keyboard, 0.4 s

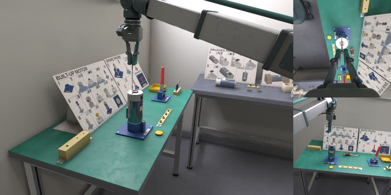R -55 160 852, -1 100 1, -94 -1 35, 8. Base. Camera 500, 1 35 94, 100 -2 0

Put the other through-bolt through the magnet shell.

> f20 x8
